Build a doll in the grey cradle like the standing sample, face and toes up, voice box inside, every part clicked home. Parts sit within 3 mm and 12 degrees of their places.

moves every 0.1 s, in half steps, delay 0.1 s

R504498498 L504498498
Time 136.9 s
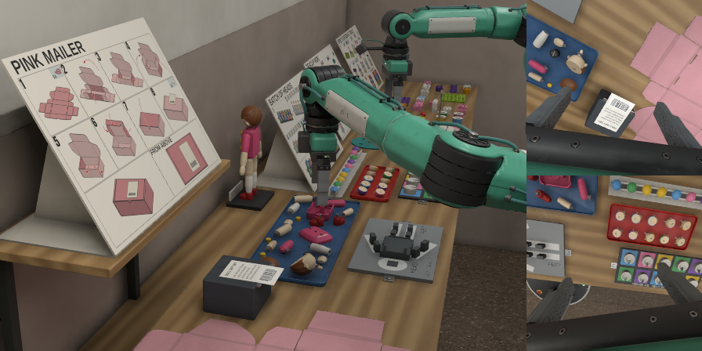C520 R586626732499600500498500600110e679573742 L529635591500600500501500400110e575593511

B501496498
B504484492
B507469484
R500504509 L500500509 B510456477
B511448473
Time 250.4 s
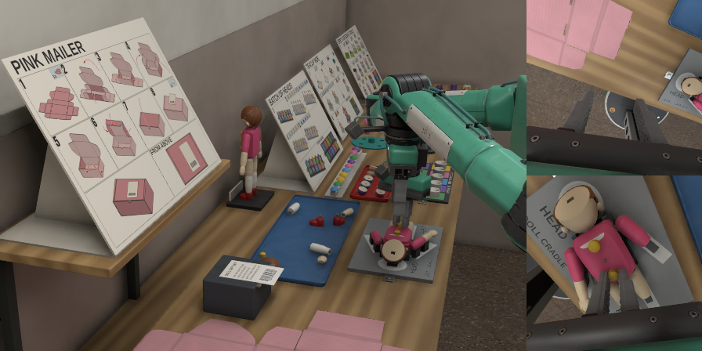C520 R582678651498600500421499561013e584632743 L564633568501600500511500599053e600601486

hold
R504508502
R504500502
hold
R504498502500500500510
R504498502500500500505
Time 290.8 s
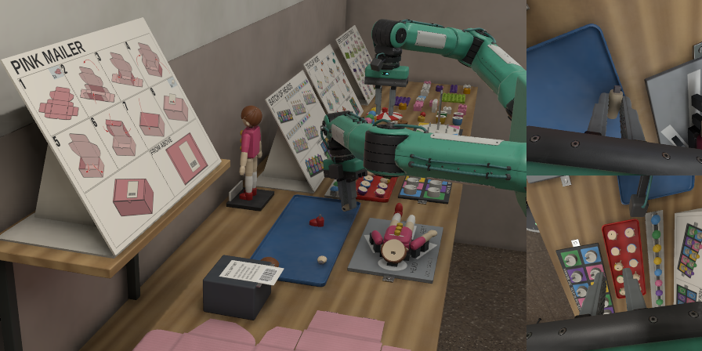C520 R583633737500600500405500530023e656597790 L559686696512598485556481420015e564618611

L515490435510598501500e472482432
L516490437508598502500e475484430
L517492439507598503500e479486432
L515488440503598505500e484482439
L516490437499598506500e488476441
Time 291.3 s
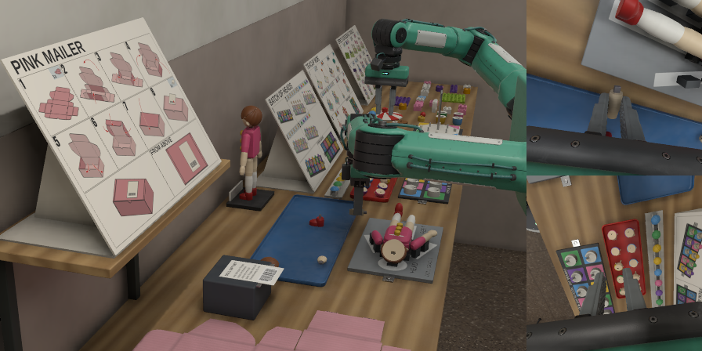C520 R583633737500600500405500530023e656596790 L563684680497599490472489405015e558613592

L516488437494598506500
L514488438491596508500
L514488438491596508500
L514492441491592508500e496474447
L514502455494572506500e497484456
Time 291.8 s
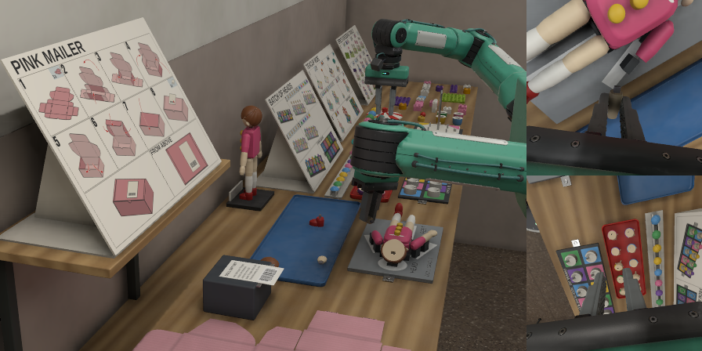C520 R583633737500600500405500530023e656597790 L566681664482598495410481462015e556606577

L510510472496546505500e499494477
L506510487497522502500
L501502494
hold
hold
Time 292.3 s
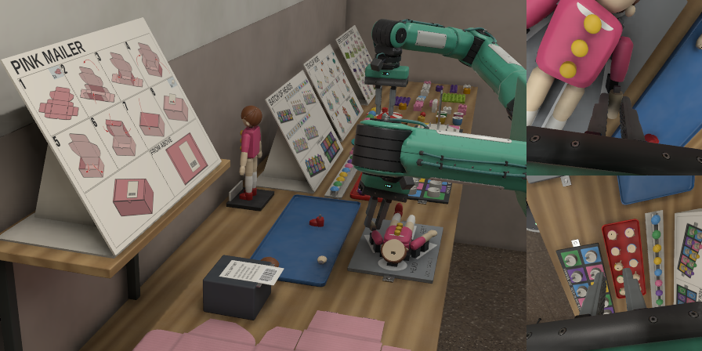C520 R583633737500600500405500530023e656597790 L567683659478597498403478491015e556605573

hold
L502504496502502499500
L504508495
L503506491501502502500
L504502488
L503500486
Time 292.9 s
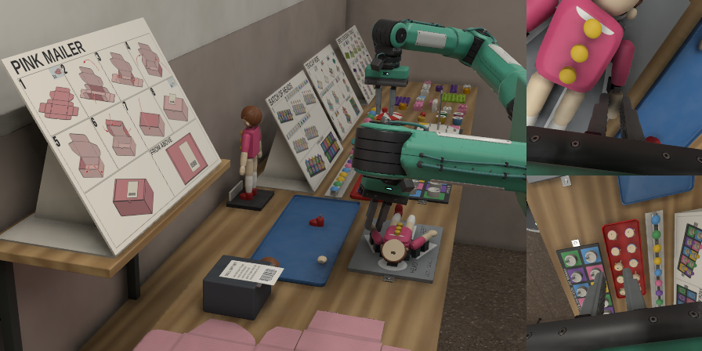C520 R583633737500600500405500530023e656597790 L568684658478597499403477492015e556606572

L503498486
L503498483
L502500482
L502500482
L504502481
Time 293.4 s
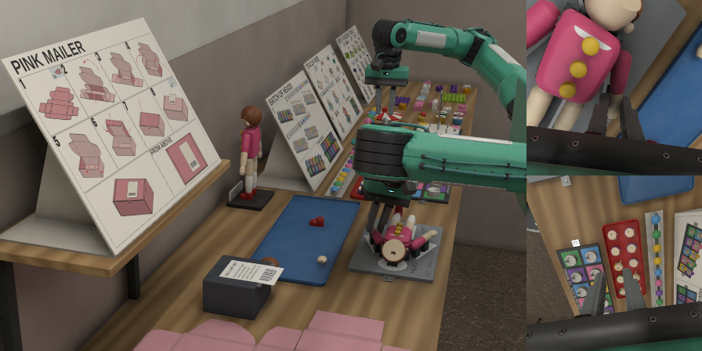C520 R583633738500600500405500530023e656597790 L568684655477597500403477492015e556606568

L504502481
hold
hold
hold
L501502487
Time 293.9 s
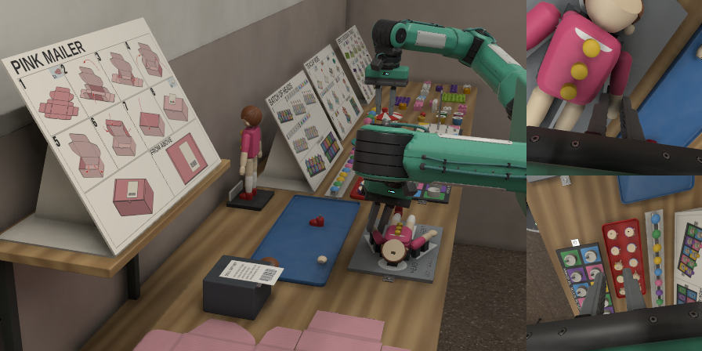C520 R583633738500600500405500530023e656596790 L568684655477597501403477491016e556606567

L500502493
L499500498
L499500503497502499500
hold
L500498500498502501510
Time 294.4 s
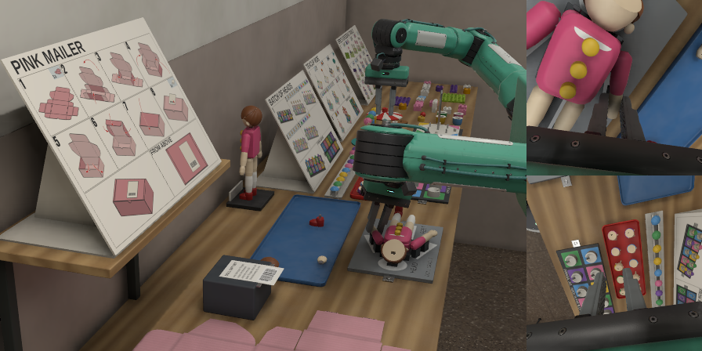C520 R583633737500600500404500530023e656596790 L568685655478597499403478492016e556606569

L502498499498500501505
L502498499500500500500
hold
hold
hold
hold
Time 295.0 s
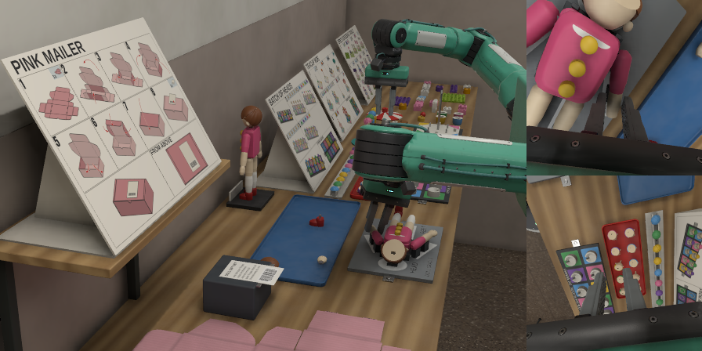C520 R583633737500600500405500530023e656597790 L568684655478597499403478492021e556606570

hold
L501480497
L496464493500502500500
L468466473500510493500
L438482453498520487500
L413502433498524482500e507508412
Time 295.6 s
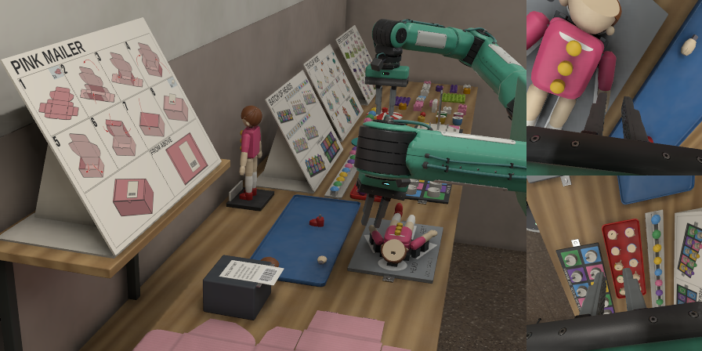C520 R583633737500600500405500530023e656597790 L561679651482598500402482500021e556604561

R501498497 L406520426498528479500
L408526429498528479500
L415524436498526482505
L436516451500520488500
L459510467500512493500
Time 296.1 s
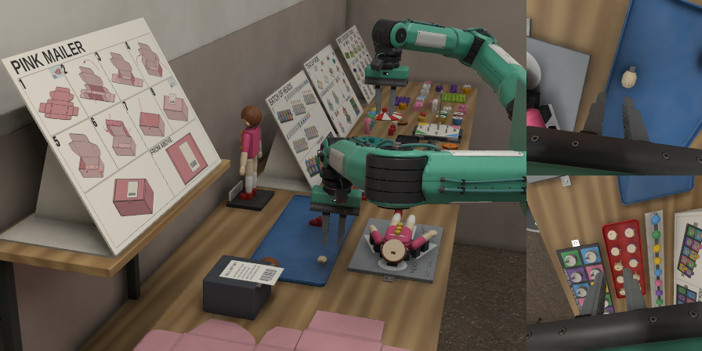C520 R583633737500600500405500530023e656597790 L538685634499600501402499522026e558610544

L482504483
L496502493500502500500
hold
hold
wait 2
L502512499
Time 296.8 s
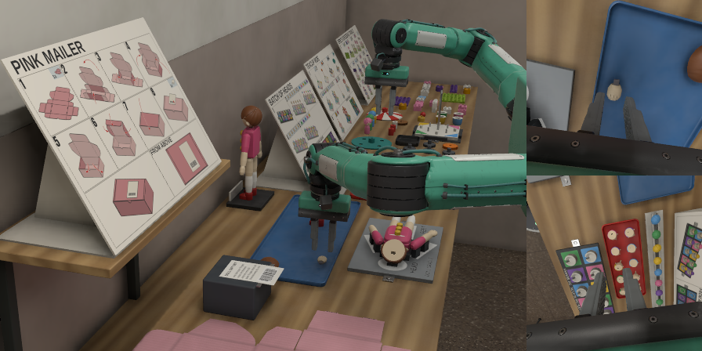C520 R583633737500600500405500530023e656597790 L536685632500600501403500525026e559611543

L502528499
L502536499e496516512
L501532497
L503518498500500500500
hold
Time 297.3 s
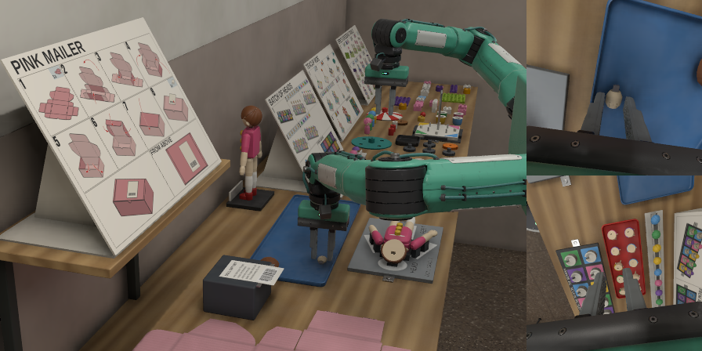C520 R583633737500600500405500530023e656596790 L536693632500600501403500524026e558615544

hold
L502498499500500500474
hold
hold
hold
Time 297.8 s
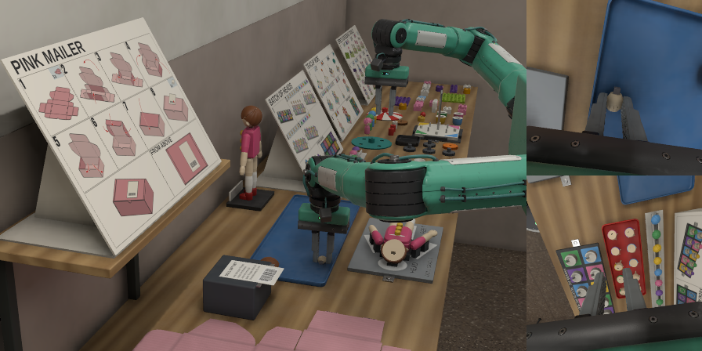C520 R583633737500600500405500530023e656596790 L536693632501600500403501524019e558615544

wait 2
L503482501
L510464508500498500500
L534456533500490500500
L557460561500482500500
L573462581498476501500e488478573
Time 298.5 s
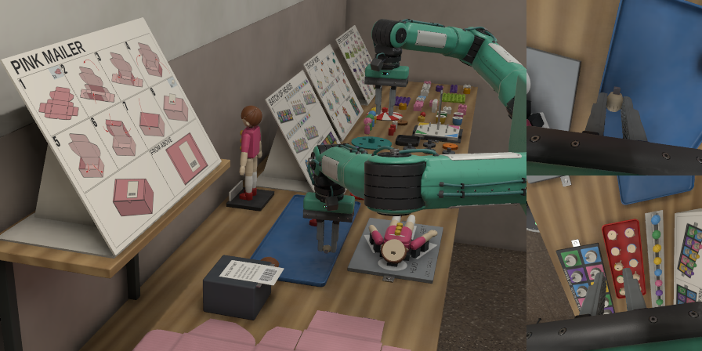C520 R583633737500600500405500530023e657596790 L542685639501600500402500518019e557611549

L581464590500474500500e489478581
L585466593500474500500e492482589
L583470589500474500500e496486592
L572488577500476500500e499496582
L557506561502482499500e501504564
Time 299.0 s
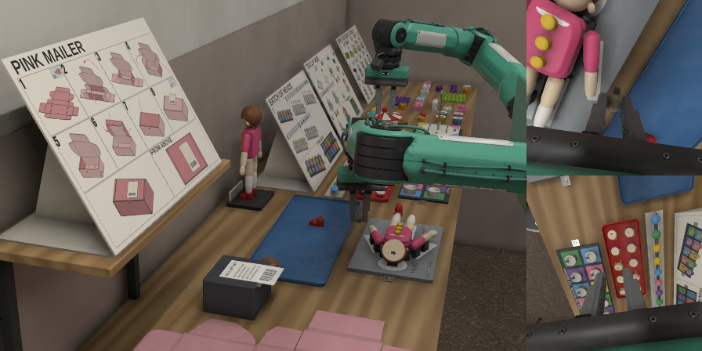C520 R583633737500600500404500530023e656596790 L563678663500600499400500495019e556606571

L534524533502490499500e500520540
L514534510e499524517
L504524499
hold
L502498499
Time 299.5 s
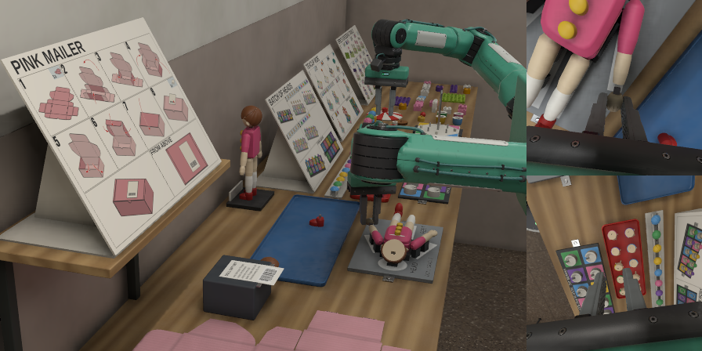C520 R583633737500600500405500530023e656596790 L567684667501600500401501490019e556609577

hold
hold
hold
L501500494
L501502494
L502502492
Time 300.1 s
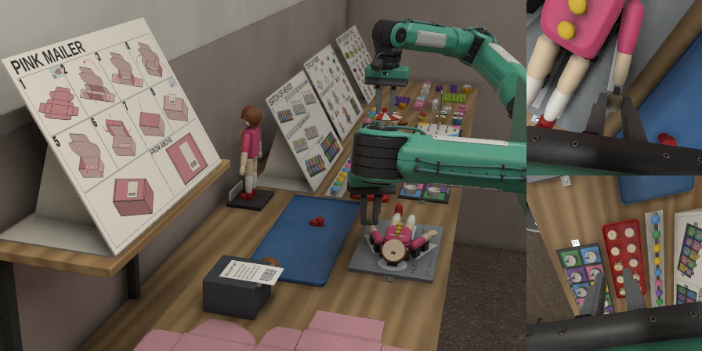C520 R583633737500600500405500530023e656596790 L567684667501600500400501490019e556610576

L502500489
L503500486
L503500486
L504500481
L505502475498500501500
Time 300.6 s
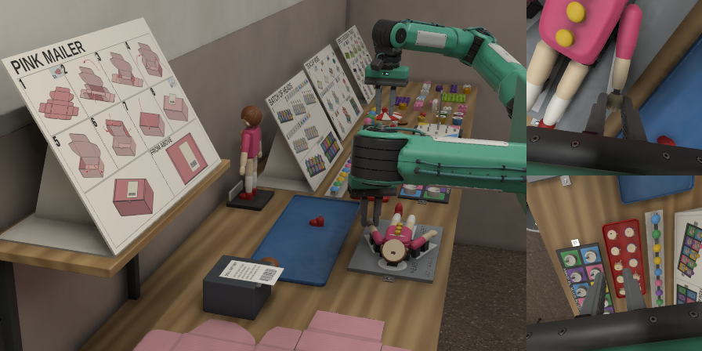C520 R583633738500600500405500530023e656596790 L567685666500600501400500490019e555610574

L505502471
L504504466
L505504468
hold
hold
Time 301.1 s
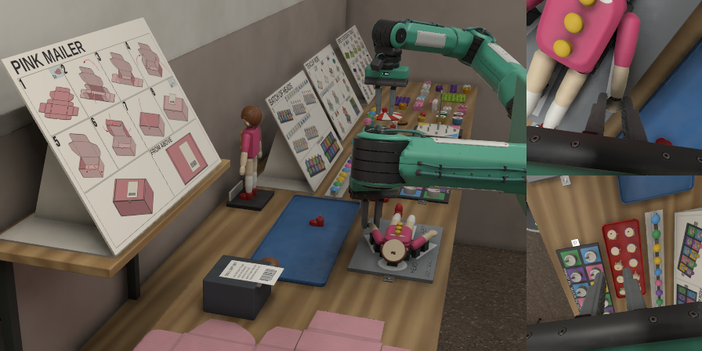C520 R583633738500600500405500530023e656596790 L567685664499600503400500490019e555610571

hold
L505500475
L506500472492498498500
hold
L504502473
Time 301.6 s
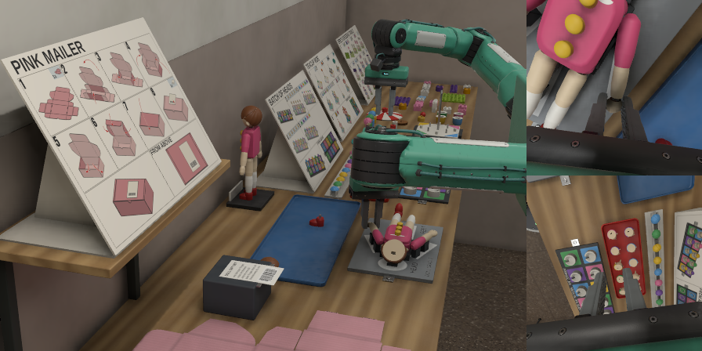C520 R583633738500600500405500530023e656596790 L567685663499600503401500490019e555610570

hold
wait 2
L503500483
L503500493
L502498503
L500496512
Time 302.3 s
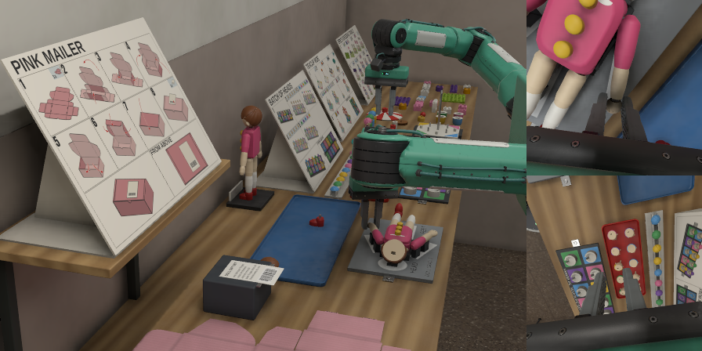C520 R583633737500600500404500530023e656596790 L567685663500600500401500490019e555610572

L500494519
L500494522500500500500
L500496514
hold
hold
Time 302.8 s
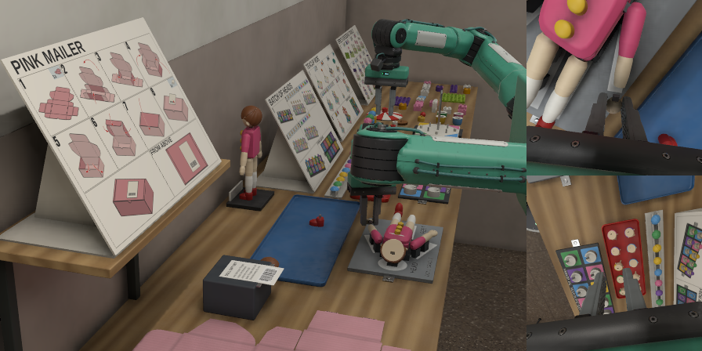C520 R583633737500600500405500530023e656596790 L567685667500600499401500490019e556610577

hold
hold
hold
L501480497
L494464492503502501500e500480486
L474464467510510501500e499482443
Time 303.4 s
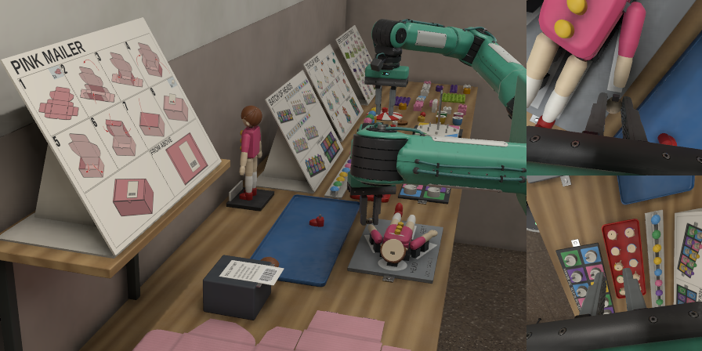C520 R583633737500600500405500530023e656596790 L567682667500600500401500490019e556608576

L453480440518518498500e499500405
L432498418525522498500
L423514409528524498500
L424524406529524497500
L425526408528524498500
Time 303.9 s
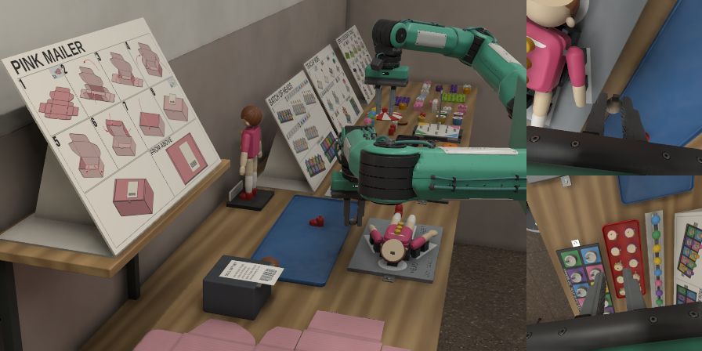C520 R583633737500600500405500530023e656596790 L551681649503598519400502508019e558615543

L429526415525524498500e535544398
L439528425522522500500e531536424
L461532452514514500500
L483536478
L497522495
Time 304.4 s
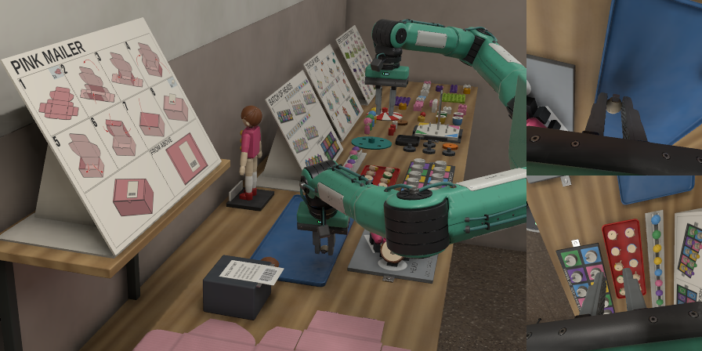C520 R583633737500600500405500530023e657596790 L536689632509593536403500525019e565624526

L502508499500500500500
hold
hold
L501502497
L501506497501500502500
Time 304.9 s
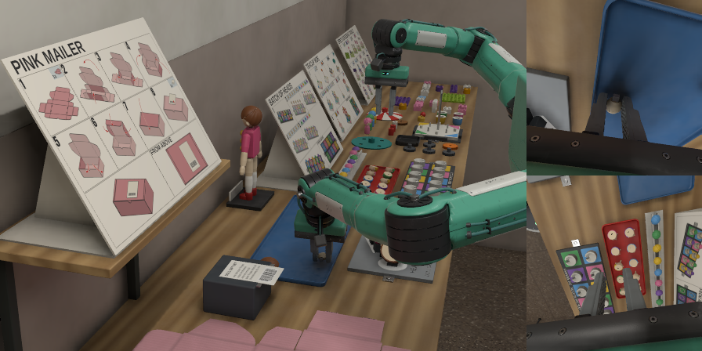C520 R583633737500600500405500530023e656596790 L535691631510593536403500525019e565625526

L502508499
L503508498
hold
L503504498500500500510
L503504498500500500505
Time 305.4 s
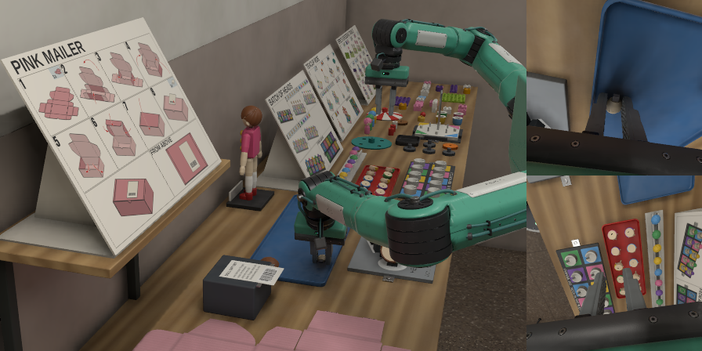C520 R583633737500600500405500530023e656596790 L535692631509593536403499525020e565626526

hold
hold
hold
hold
L502490499
L502478499493500500500
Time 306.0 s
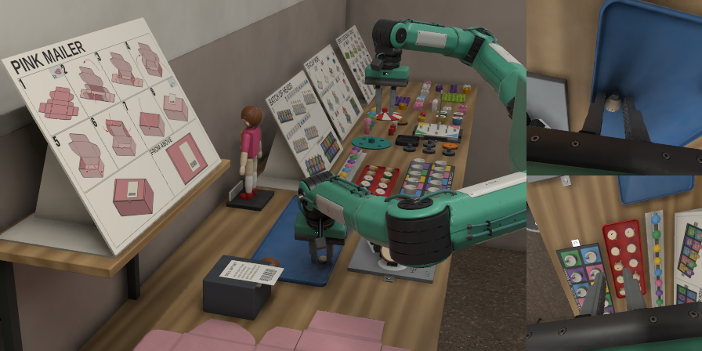C520 R583633737500600500405500530023e656596790 L535692631509593536403499525024e565626526

L503466501471500507500
L504466502451498513503e464430579
L502474503449498514500
L501484502461500509500
L501492497479500504500
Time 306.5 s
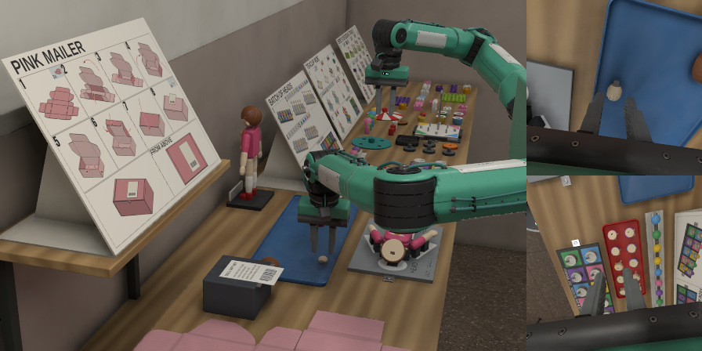C520 R583633738500600500405500530023e656596790 L536686632501600506403500524027e559613541

hold
hold
hold
hold
hold
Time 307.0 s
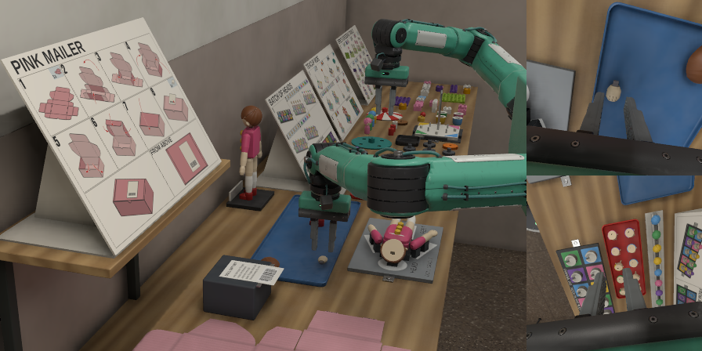C520 R583633737500600500404500530023e656596790 L536685632500600500403500524027e559612543

hold
hold
L502514499500502500500
L504530499
L504538499498502501500
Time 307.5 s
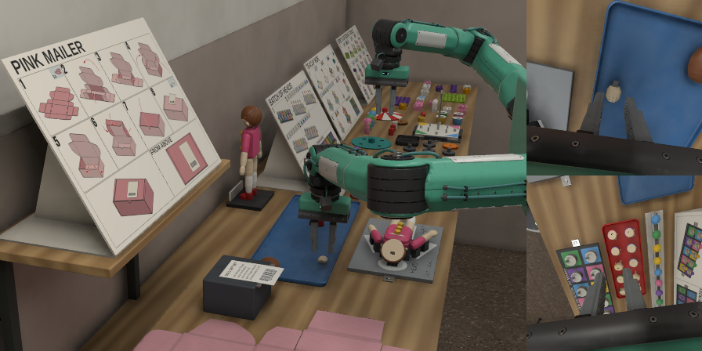C520 R583633737500600500405500530023e656596790 L536688632500600500403500525027e558614543

L503532501
L502518499
hold
hold
L502498499502500499473
